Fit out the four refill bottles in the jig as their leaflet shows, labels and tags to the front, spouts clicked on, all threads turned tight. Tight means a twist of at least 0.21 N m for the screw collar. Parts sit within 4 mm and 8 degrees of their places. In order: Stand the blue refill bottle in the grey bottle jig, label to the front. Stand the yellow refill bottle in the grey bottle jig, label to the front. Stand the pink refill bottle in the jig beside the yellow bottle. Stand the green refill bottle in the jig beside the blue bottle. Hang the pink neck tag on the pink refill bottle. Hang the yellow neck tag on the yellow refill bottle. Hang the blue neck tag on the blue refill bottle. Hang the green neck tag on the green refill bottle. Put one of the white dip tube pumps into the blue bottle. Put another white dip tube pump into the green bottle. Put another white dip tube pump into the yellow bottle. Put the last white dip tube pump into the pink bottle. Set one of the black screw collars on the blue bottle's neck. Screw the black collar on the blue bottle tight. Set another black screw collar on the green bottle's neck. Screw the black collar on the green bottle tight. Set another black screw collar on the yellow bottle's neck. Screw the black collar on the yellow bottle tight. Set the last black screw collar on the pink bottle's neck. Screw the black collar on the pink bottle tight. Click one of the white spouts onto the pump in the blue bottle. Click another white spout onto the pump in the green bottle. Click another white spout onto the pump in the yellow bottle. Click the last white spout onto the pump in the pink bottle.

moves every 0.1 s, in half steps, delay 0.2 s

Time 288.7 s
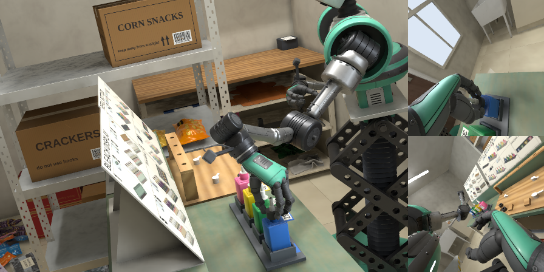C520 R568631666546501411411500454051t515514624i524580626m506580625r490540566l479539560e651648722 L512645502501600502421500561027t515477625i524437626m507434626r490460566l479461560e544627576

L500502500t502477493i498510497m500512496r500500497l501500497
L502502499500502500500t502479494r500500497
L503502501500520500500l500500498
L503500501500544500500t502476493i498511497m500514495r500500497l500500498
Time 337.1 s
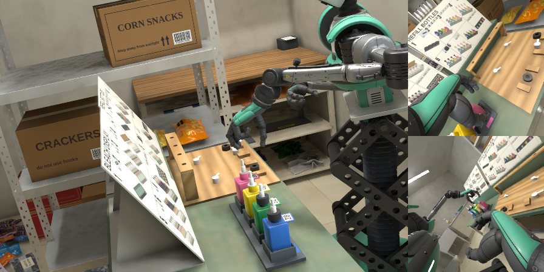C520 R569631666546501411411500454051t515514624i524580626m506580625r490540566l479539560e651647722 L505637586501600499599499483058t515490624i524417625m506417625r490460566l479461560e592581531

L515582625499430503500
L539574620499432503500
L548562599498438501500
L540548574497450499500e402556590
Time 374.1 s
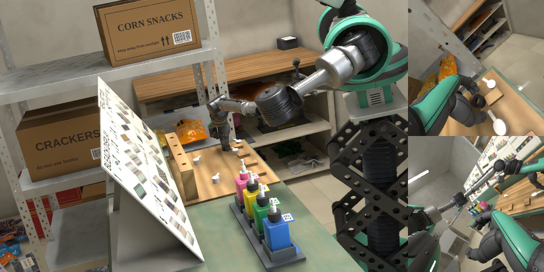C520 R568631666546501411411500454051t515514624i524580626m506580625r490540566l479539560e651648722 L487670681498600499510499401048t515485624i524422625m506422626r490460566l478461560e530609586

Lt500496500i500505500m500506500
Lt500496500i500504500m500506500
Lt500496500i500504500m500506500
Lt500496500i500504500m500506500
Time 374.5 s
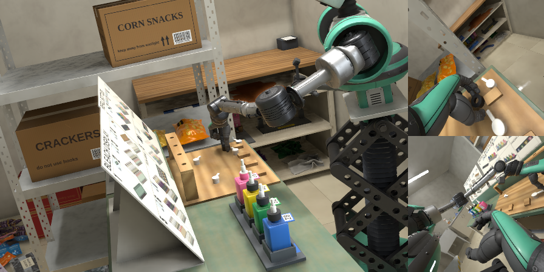C520 R568631666546501411411500454051t515514624i524580626m506580625r490540566l479539560e651648722 L487671681498600499510499401036t515480624i524429625m506430626r490460566l478461560e530609586

Lt500496500i500504500m500506500
Lt500500499i500504500m500501499
Li500504500
Li500505500
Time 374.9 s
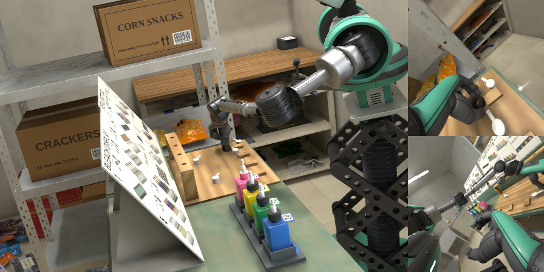C520 R568631666546501411411500454051t515514624i524580626m506580625r490540566l479539560e651648722 L487671681498600499510499401029t515478625i524434625m506435626r490460566l478461560e530609586

L500496500i500505500
L500490500i500501500
L500478496500496500500t501493499i499501499m500503499r500500499l500500499
L501466487500490500500t501488499i499503499m500504499r500500497l501500497
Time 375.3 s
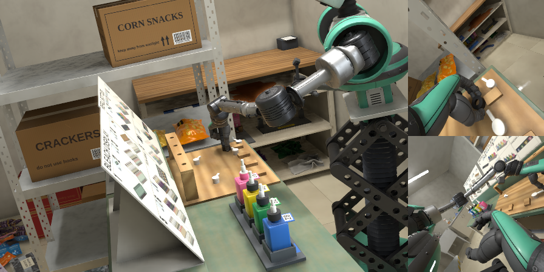C520 R568631666546501411411500454051t515514624i524580626m506580625r490540566l479539560e651648722 L487670681498600499510499401029t515480624i524437626m506435625r490460566l478461560e530609586

L503452469500476500500t501488498i499505498m500505498
L507440446500460500500r500500497l501499497
L508432422500442500500t501489498i499507498m500506498r500500497l501500497
L510430401500428500500i499506498l500500498
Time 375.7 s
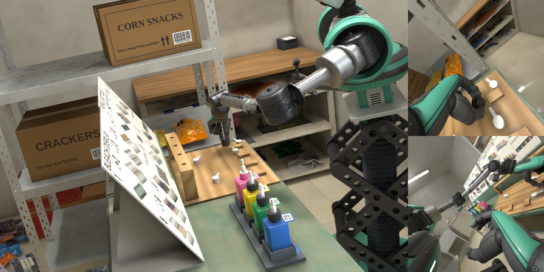C520 R568631666546501411411500454051t515514624i524580626m506580625r490540566l479539560e651648722 L488661675498600498526499403026t515477624i524437625m506435625r490460563l479461557e531604578

L510430389499418498500r500500497l500500498e546458404
L510430384499414498500l500500498e549456416
L510428384499414498500r500499497l500499498
L510428384499414498500
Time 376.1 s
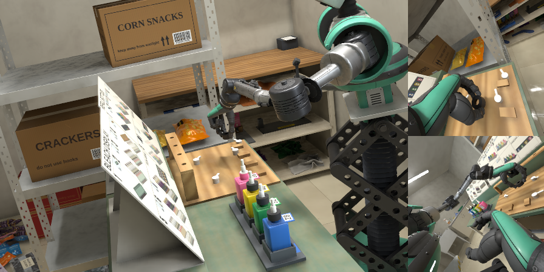C520 R568631666546501411411500454051t515514624i524580626m506580625r490540566l479539560e651648722 L490649657498600498567500426026t515477624i523437625m507436625r490460560l479460554e538599563

L509432382499412498500
L509436380497412499500r499499498l500499499
L508446379497412499500
L508462374497414497500
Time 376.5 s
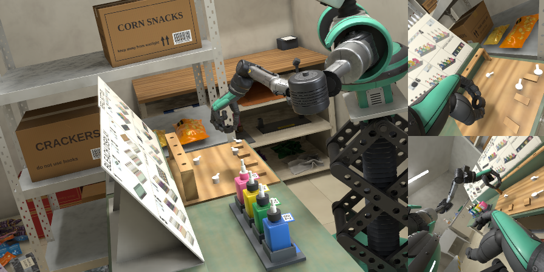C520 R568631666546501411411500454051t515514624i524580626m506580625r490540566l479539560e651648722 L492633630499600499599501485026t515477624i523437625m507436625r490459557l479459552e551590547

L509476370499414496500
L509488365499412496500
L510496363497412499500
L511500360497412497500
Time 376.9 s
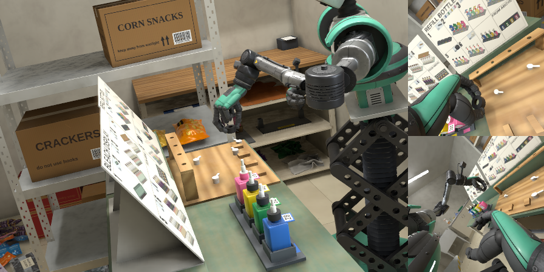C520 R568631666546501411411500454051t515514624i524580626m506580625r490540566l479539560e651648722 L495627608500600499593501536026t515477624i523437625m507436625r490458556l478459552e557588542

L510504363499414496500
L510506367499416496500
L509508382497426499500
L507510405497440499500
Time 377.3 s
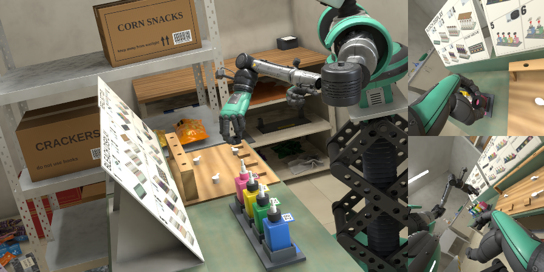C520 R568631666546501411411500454051t515514624i524580626m506580625r490540566l479539560e651648722 L497627581500600500556500583026t515477624i523437625m507436625r490458556l478459552e566586538

L504514434499460498500
L502514462499478498500
L502512484499490498500t500492499i500503500m499503499r500499499l500499499
hold
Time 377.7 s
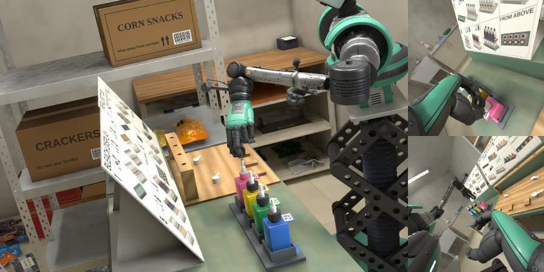C520 R568631666546501411411500454051t515514624i524580626m506580625r490540566l479539560e651648722 L499629563501600500522500597026t515477624i523437625m507436625r490458556l478459552e571586536

hold
Lr500499500
hold
L500500500498500501500t500490498i499504499m500505499
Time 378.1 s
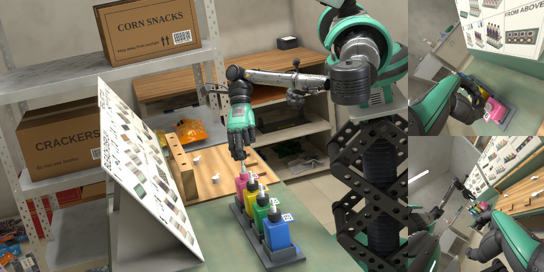C520 R568631666546501411411500454051t515514624i524580626m506580625r490540566l479539560e651648722 L499631562501600499520500598026t515477624i524437626m506435625r490457555l478458551e571586535

L499500503t500486497i499507498m500507498
L500504504499500503500t501485496
L501516504499500503500t501483496i499509497m500510497
L503528503497500503500
L503538501
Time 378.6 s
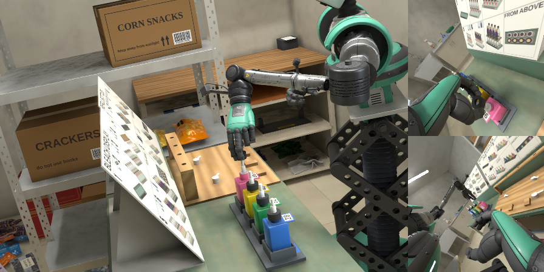C520 R568631666546501411411500454051t515514624i524580626m506580625r490540566l479539560e651648722 L499631563500600498520502598025t515476624i524437626m506435625r490457556l478458551e571586536

L501542502
L500534500
L497522499
hold
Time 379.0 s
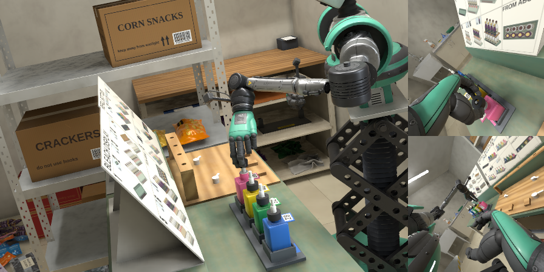C520 R568631666546501411411500454051t515514624i524580626m506580625r490540566l479539560e651648722 L499639563499600497520503598025t515477624i524438625m506436626r490457556l478458551e571587536

L499504498
hold
hold
hold
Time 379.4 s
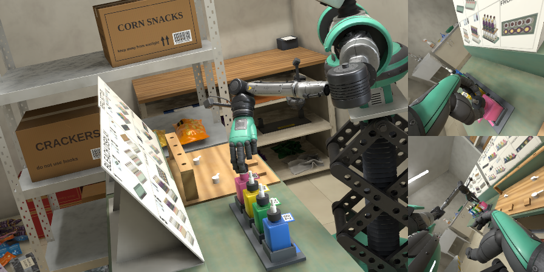C520 R568631666546501411411500454051t515514624i524580626m506580625r490540566l479539560e651648722 L499641563499600497520503598025t515477624i524438625m506436626r490457556l478458551e570587536

L501502502497500493500
L499504503497500486500e478500509
L499506503497500488500
L498506501
L502510499
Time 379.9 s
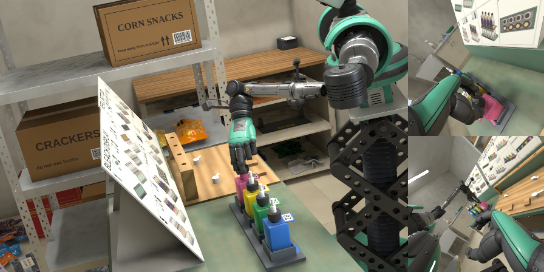C520 R568631666546501411411500454051t515514624i524580626m506580625r490540566l479539560e651648722 L499642563505600496520503598025t515477624i524438625m506436626r490457556l478458551e568588537

L500510500
hold
hold
L500500500t502483496
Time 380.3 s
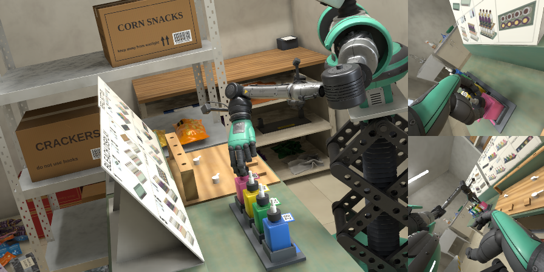C520 R568631666546501411411500454051t515514624i524580626m506580625r490540566l479539560e651647722 L499644563506600495520503598025t515477624i524438625m506436626r490457556l478458551e567588537

hold
hold
L502502499500522500500t503479494i498510497m500511495
L504502499500546500500t503478494m500512495
L504502499500576500500t502476494i498511497
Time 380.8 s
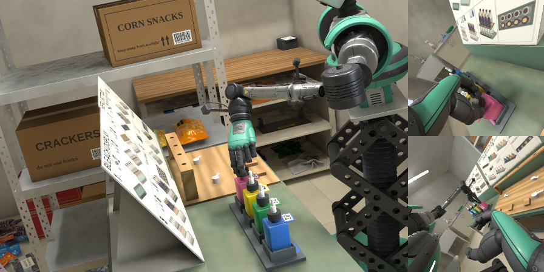C520 R568631666546501411411500454051t515514624i524580626m506580625r490540566l479539560e651647722 L499644563506600495521503598025t515477624i524438625m506436626r490457556l478458551e567588537

L502502499500596500500t501473492i498513496m499513494
L502502499500608500500t501470490i498514495m499514493
L502504499500610500500t501469489i498515494m499515493
L502504499502612499500i498515495e596470492
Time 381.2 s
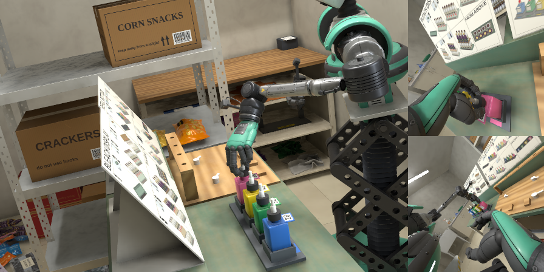C520 R568631666546501411411500454051t515514624i524580626m506580625r490540566l479539560e651647722 L499644563503600493569503572024t517476624i524438626m506437625r490457556l478458551e579584533

L504504500502610499500
L504504499503598501500e551468504
L501504497503584501500e523462504
L500504496503574501500
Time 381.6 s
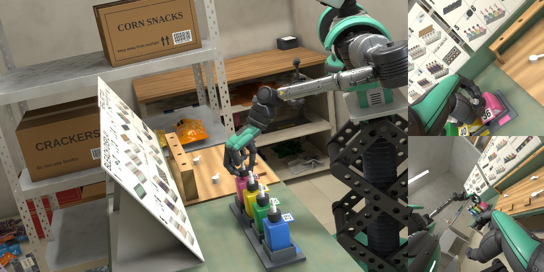C520 R568631666546501411411500454051t515514624i524580626m506580625r490540566l479539560e651648722 L499644563498600493600501497024t517476624i525437626m506436625r490457556l478458551e599576531

L500502496501572502500
L500504496501572502500t500470490
L499504498502576499500
L499504498502588499500
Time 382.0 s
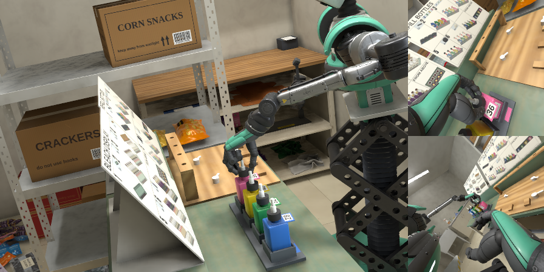C520 R568631666546501411411500454051t515514624i524580626m506580625r490540566l479539560e651647722 L499644563495600495589502454024t517476624i525437626m506436625r490457556l478458551e600573532

L500504500502600499500
L500504500502606499500
L500504500502610499500
L499502498500612500500
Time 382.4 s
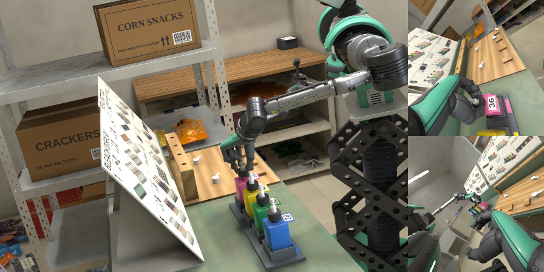C520 R568631666546501411411500454051t515514624i524580626m506580625r490540566l479539560e651647722 L499644564493600500545503411024t517476624i525438626m506436625r490457556l478458551e593579531

L501502497500610500500
L501502497499592498500
L504502499499570498500
L502502499499540498500
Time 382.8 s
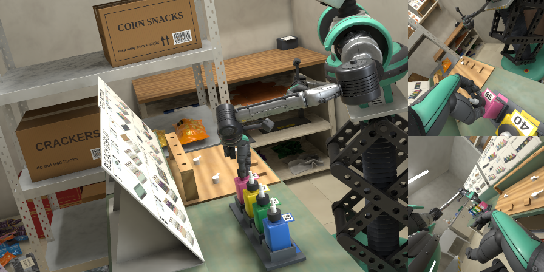C520 R568631666546501411411500454051t515514624i524580626m506580625r490540566l479539560e651647722 L500644564494600505472503404024t517476624i525438626m506436625r490457556l478458551e575586534

hold
L499502498499504498500
Lt500470490
hold
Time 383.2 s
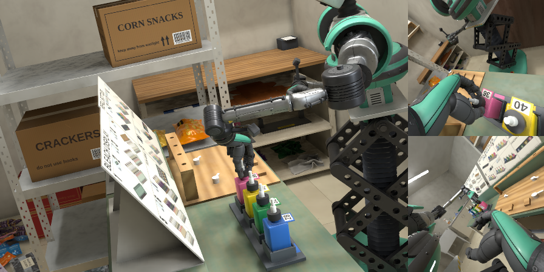C520 R568631666546501411411500454051t515514624i524580626m506580625r490540566l479539560e651647722 L500644564496600506450503414024t516476624i525438626m506436625r490457556l478458551e567588537

Lt500483496i498508498m500509497
L500502500500504500500t501498500i500501500m500501500
L500502500500506500500t501501500i500499500m500499500
L499502498500506500500t501501500i500498500m500499500
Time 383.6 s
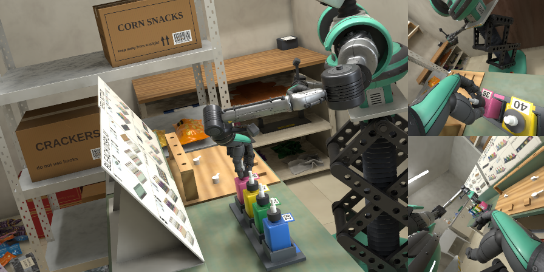C520 R568631666546501411411500454051t515514624i524580626m506580625r490540566l479539560e651648722 L500644564496600506449503414025t515476624i525438626m507436625r490457556l478458551e567588537

L501502497499494498500t500501500i500498500m500498500
L504500499499472498500t500502500i500498500m500498500
L504500500500444500500t499506499i500490499m500492499r500501502l500501501
L505500502498416501500t499507499i499488499m500489499r500502506l501503503
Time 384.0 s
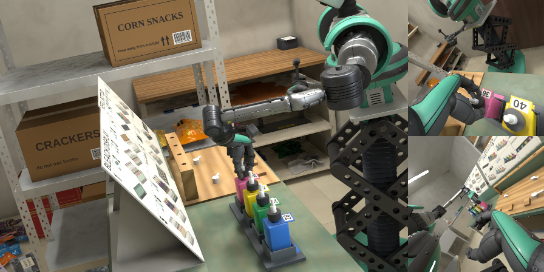C520 R568631666546501411411500454051t515514624i524580626m506580625r490540566l479539560e651648722 L500644563497600506450503413029t516479625i525435626m506433626r490457556l478458551e567589537

L505498502497396499500t499504500m500492500r500501504l501502506
L504498505499388498500t499501500i499496500r500503504l501501504e598466476
L500498506500386500500r500502504l500500502
L498498505501386502500t500499500l500500502
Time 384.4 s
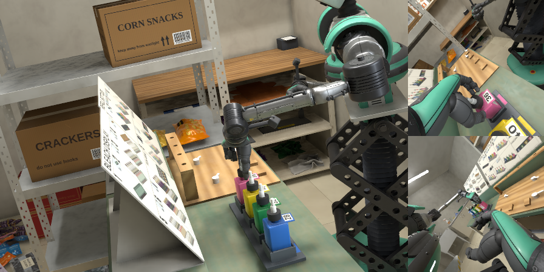C520 R568631666546501411411500454051t515514624i524580626m506580625r490540566l479539560e651648722 L501645564496600501507501400046t515485624i524423625m506423625r490458560l478460555e580584533

L500498504500394500500
L497496503503408501500r500500502
L497498503503420501500l500500502
L497498503500424500500r500499502
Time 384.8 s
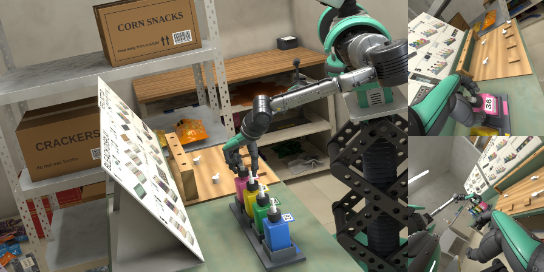C520 R568631666546501411411500454051t515514624i524580626m506580625r490540566l479539560e651648722 L501645564498600497574500433045t515484624i524423625m506423625r490461564l478460557e596577531

L498498505500426500500
L495498504500426500500l501500501e499508498
L496498501502418499500
L493498498500406500500e468536495
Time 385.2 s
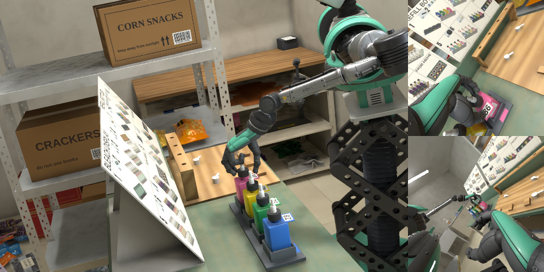C520 R568631666546501411411500454051t515514624i524580626m506580625r490540566l479539560e651648722 L500645564500600496599500486045t515484624i524423625m506423625r490460566l478460559e599572532

L493498498500396500500
L492498497501390502500l500501500
L492498497501388502500
L496500495500386500500
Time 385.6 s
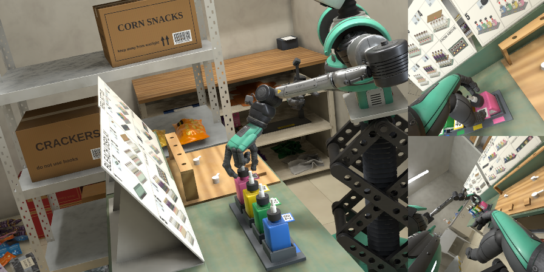C520 R568631666546501411411500454051t515514624i524580626m506580625r490540566l479539560e651648722 L499645564501600498590500544045t515484624i524423625m506423625r490460566l479460559e594577531

L499500496499394498500
L503500497499414498500
L504500499499442498500
L504498499499470498500
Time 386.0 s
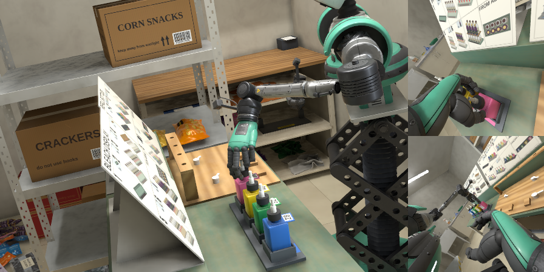C520 R568631666546501411411500454051t515514624i524580626m506580625r490540566l479539560e651648722 L498644563500600499531501595045t515484624i524423625m506423625r490460566l479461560e573588535

hold
hold
hold
L499502503499498498500t500496500i500504500m500505500e493496503
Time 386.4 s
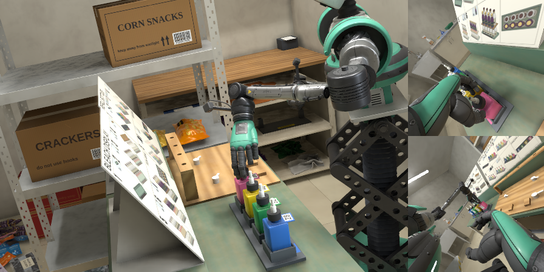C520 R568631666546501411411500454051t515514624i524580626m506580625r490540566l479539560e651648722 L499644563501600499518501598045t515484624i524423625m506423625r490460566l479461560e570589536

L500502504500494496500t500495500i500505500
Lm500505500
Lt500496500i500504500m500505500
L500498500t500497500i500504500m500505500
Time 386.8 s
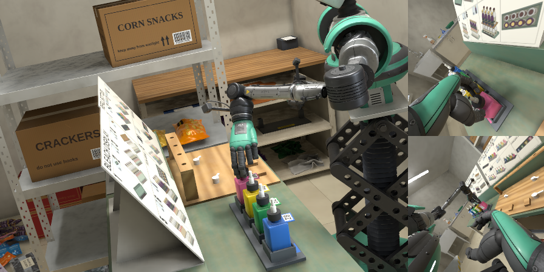C520 R568631666546501411411500454051t515514624i524580626m506580625r490540566l479539560e651648722 L499644564502600499516500599038t515480624i524427625m506428625r490460566l479461560e569589536

Lt500497500i500504500m500505500
Lt500496500i500504500m500506500
L500500500i500504500m500503500
Lt500501500i500504500m500500499
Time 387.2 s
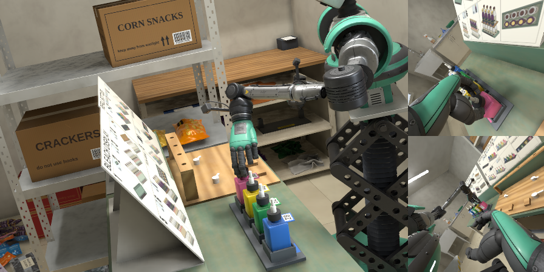C520 R568631666546501411411500454051t515514624i524580626m506580625r490540566l479539560e651648722 L499644564503600499515500599030t515477624i524432625m506433626r490460566l479461560e568589537

L500502500i500502500
Lt501488498i499504499m500507498r500500499l500500499
L500502500t502476494i498508497m499512496r500500497l501500497
Li498509497m499512496
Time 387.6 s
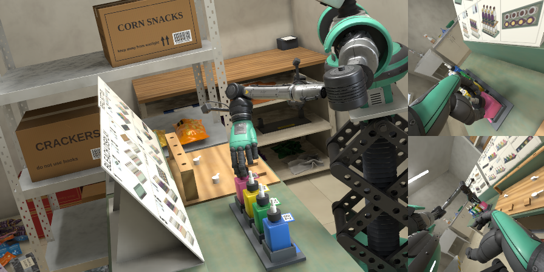C520 R568631666546501411411500454051t515514624i524580626m506580625r490540566l479539560e651648722 L499644564503600499515500599028t515477624i524435625m506434625r490460566l479461559e568589537

L500502500500504500500m499512496r500500497l501499497
L502502499500522500500r500500497l501499497
L504502499500544500500
L504502499501574502500t501476493i499511497m500513495r500500497l500500498
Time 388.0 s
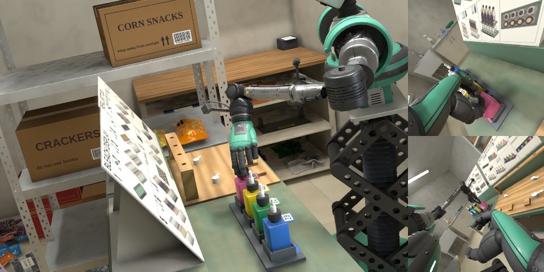C520 R568631666546501411411500454051t515514624i524580626m506580625r490540566l479539560e651648722 L499644564503600499517500598025t515475624i523435625m506435625r490460563l479461556e569589537

L504502500503596501500t500473491i499512496m500514494r500500497l500500498
L504502500502610499500t500470490i499514496m500515494l500500498
L504504499502612499500r500499497l500499498
L502504499503612501500t499471490e588460495
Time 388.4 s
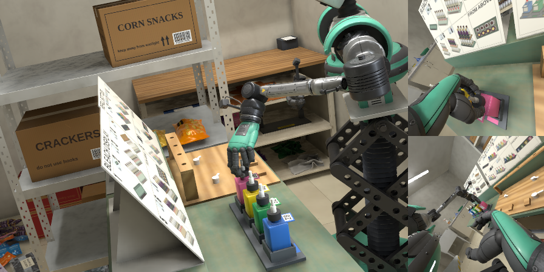C520 R568631666546501411411500454051t515514624i524580626m506580625r490540566l479539560e651648722 L499645563502600499572499569024t517474624i524435625m506436625r490460559l479460553e585581532

L504504499503610501500
L504504499503598501500e536462505
L501502497503584501500r499499499l500499499
L500504496503576501500
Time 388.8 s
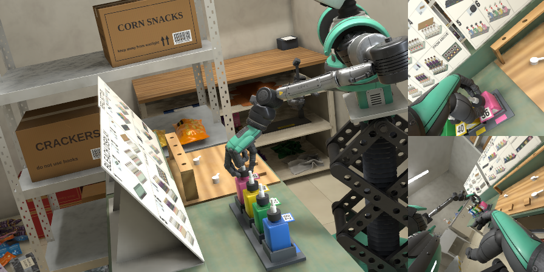C520 R568631666546501411411500454051t515514624i524580626m506580625r490540566l479539560e651648722 L499645563502600498600498502024t517474624i525435625m506435625r490459557l479459552e598574532

L499504496503574501500
L500504496501576502500m500516493r500498499
L499504498501580502500
L499504498502590499500
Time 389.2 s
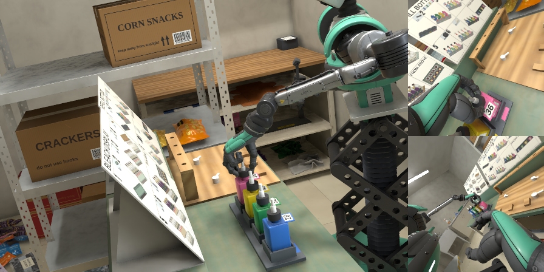C520 R568631666546501411411500454051t515514624i524580626m506580625r490540566l479539560e651647722 L499645563501600499591498458024t517474624i525435625m506435625r490458556l478458551e598572532

L499504498502600499500
L497502499502608499500
L497502499502612499500
L497502499500612500500
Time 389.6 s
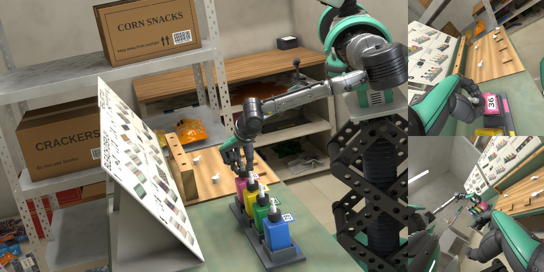C520 R568631666546501411411500454051t515514624i524580626m506580625r490540566l479539560e651647722 L499645563499600499548500412024t517474624i525435625m506435625r490457556l478458551e591578531

L500502500500608500500
L502502499499590498500t498471489
L504502499499568498500
L503502497499538498500
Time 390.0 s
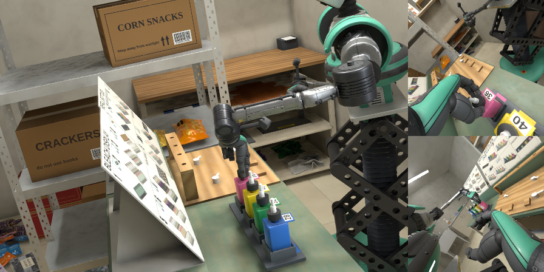C520 R568631666546501411411500454051t515514624i524580626m506580625r490540566l479539560e651647722 L499645563499600501475501403024t516474624i525436625m506435625r490457556l478458551e573586535

hold
hold
hold
L499500498498504501500t501485496i498506498m500509497
